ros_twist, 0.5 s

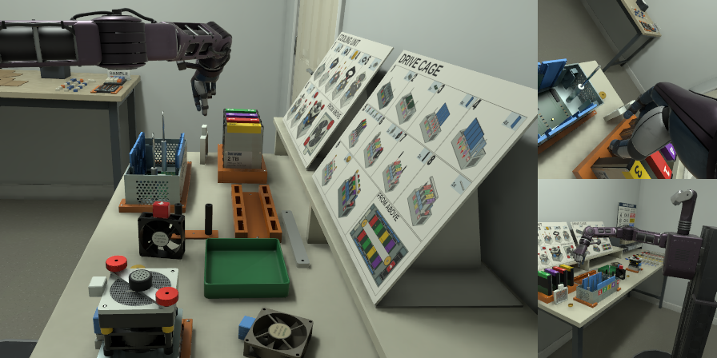R 596 32 190, 8 0 -100, 1 100 0, 21, tips 12 16 104, 13 63 105, 5 36 63, -8 34 56, -18 33 50. Base. Camera 271 -1058 458, 40 84 -37, 91 -41 6

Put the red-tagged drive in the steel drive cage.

twist: {linear: {x: 0.002, y: 0.002, z: 0.000}, angular: {x: 0.00, y: 0.00, z: 0.00}}
gripper: {position: 0.021}
thumb: {thumb_x: 0.000, thumb_y: 0.000, thumb_z: 0.000}
index: {index_x: 0.000, index_y: 0.000, index_z: 0.000}
middle: {middle_x: 0.000, middle_y: 0.000, middle_z: 0.000}
ring: {ring_x: 0.000, ring_y: 0.000, ring_z: 0.000}
little: {little_x: 0.000, little_y: 0.000, little_z: 0.000}
cmd_vel: {linear: {x: 0.120, y: 0.220}, angular: {z: -0.318}}
